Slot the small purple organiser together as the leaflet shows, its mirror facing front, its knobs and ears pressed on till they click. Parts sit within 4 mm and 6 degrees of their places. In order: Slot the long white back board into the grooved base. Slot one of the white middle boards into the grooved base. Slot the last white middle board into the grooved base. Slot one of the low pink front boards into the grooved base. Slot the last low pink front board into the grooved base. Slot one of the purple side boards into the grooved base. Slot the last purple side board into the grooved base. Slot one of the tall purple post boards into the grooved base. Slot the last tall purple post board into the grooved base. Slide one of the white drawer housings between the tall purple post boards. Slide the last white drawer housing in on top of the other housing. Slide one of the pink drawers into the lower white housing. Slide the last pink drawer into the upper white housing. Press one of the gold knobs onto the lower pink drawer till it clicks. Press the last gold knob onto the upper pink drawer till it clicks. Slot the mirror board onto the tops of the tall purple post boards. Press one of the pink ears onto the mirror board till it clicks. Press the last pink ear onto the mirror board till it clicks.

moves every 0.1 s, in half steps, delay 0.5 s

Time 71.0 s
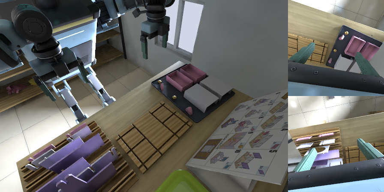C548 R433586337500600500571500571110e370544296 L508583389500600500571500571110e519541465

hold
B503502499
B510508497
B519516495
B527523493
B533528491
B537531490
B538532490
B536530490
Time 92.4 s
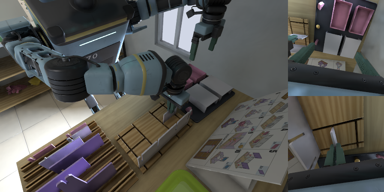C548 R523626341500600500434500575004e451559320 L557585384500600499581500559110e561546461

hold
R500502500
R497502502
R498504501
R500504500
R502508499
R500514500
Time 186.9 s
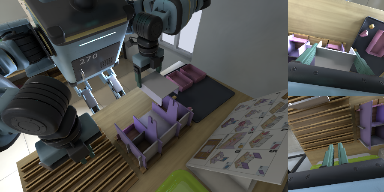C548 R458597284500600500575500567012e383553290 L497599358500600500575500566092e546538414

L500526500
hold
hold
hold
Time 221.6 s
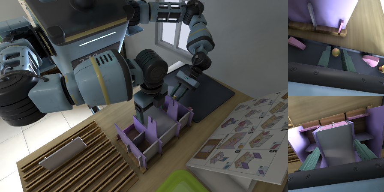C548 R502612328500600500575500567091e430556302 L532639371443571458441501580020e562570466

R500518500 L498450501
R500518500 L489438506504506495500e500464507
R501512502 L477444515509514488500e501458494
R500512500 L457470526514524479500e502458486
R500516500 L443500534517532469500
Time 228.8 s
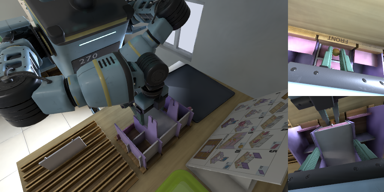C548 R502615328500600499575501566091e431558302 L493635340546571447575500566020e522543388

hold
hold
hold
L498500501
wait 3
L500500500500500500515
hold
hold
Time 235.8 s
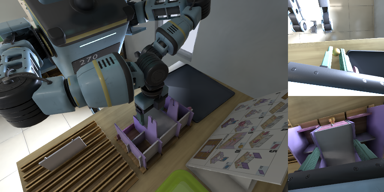C548 R502615328500600499575501566091e431558302 L491633397487595527589500545019e554547422

L500490417461490475500e441480442
L510490414461488475500e443486448
L519490410462488473500e448492454
L526490409464490472500
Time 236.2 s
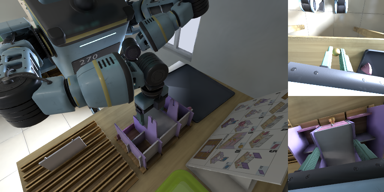C548 R502615328500600499575501566091e431558302 L481632386503600495585500553019e543541408

L531488409465490471500
L527488417468490474500
L522492436477492480500
L514494459485496487500
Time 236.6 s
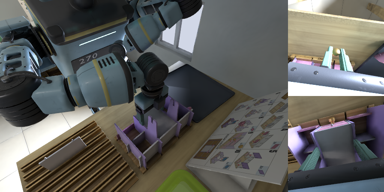C548 R502615328500600499575501566091e431558302 L481629368523592468580500560019e531538397

L510498480492498493500
hold
hold
hold
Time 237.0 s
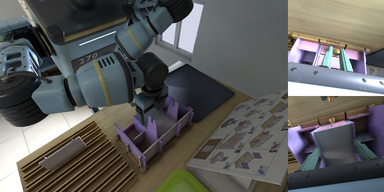C548 R502615328500600499575501566091e431558302 L486627349543575450576501565019e522539389

hold
hold
L502502499
hold
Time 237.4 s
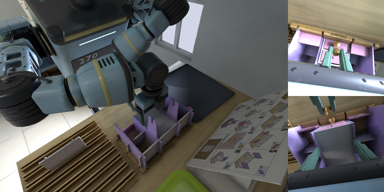C548 R502615328500600499575501566091e431558302 L488626346547571447575500566019e521539388

hold
L502500499
hold
L502500499
L503498498
L506494495
L508492494
L508492494
L508494494
L510496493
L510500490
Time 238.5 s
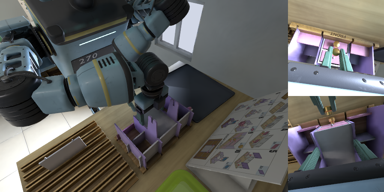C548 R502615328500600499575501566091e431558302 L488626346547571447575500566019e522539389

L510500490
L508500491
L508500491
L508502491
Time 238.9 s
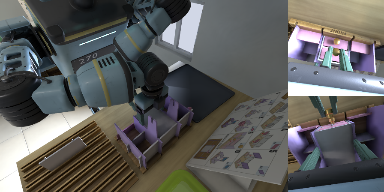C548 R502615328500600499575501566091e431558302 L490624344546571447575500566019e523537390

L509502488
L509500488
L508500491
L508500491
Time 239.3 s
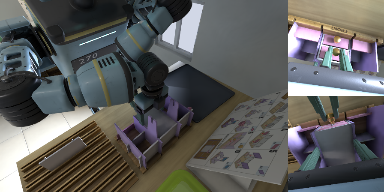C548 R502615328500600499575501566091e431558302 L491624343547571447575500566019e524537391

L508500491
L510502490
L510502490
L513500487
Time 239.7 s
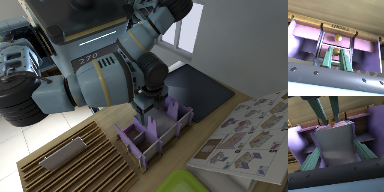C548 R502615328500600499575501566091e431558302 L493624341546571447575500566019e524537391

L515500483
R500516500 L517502482
R502502499 L502502499499500498500
hold
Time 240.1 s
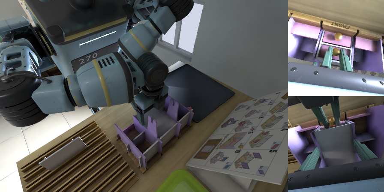C548 R502615328500600499575501566091e431558302 L494624339546571447575500566019e525537392

hold
hold
hold
hold
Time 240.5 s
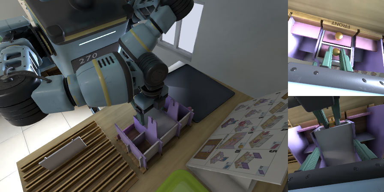C548 R503615328500600499575501566091e431558302 L494624339546572448575500566019e525537392

L495500504500498500509
L489500508
L489500508
L495500504499500498509
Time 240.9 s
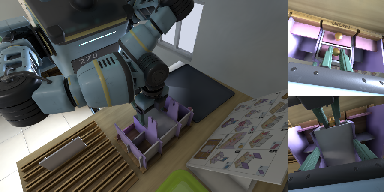C548 R503615328500600499575501566091e431558302 L494624339546571447575500566019e525537392

hold
hold
hold
hold
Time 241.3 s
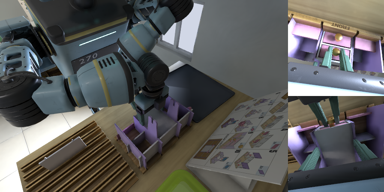C548 R503615328500600499575501566091e431558302 L493624340547571447575500567020e524538391

hold
hold
hold
L498500501
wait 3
L500500500501500502515
hold
hold
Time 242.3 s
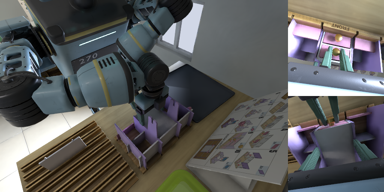C548 R503615328500600499575501566091e431558302 L493624341547571447575500567020e524538391

hold
hold
hold
R498486501500500500460 L490490513500500500490
R493470500500502500460 L483482528501500502500
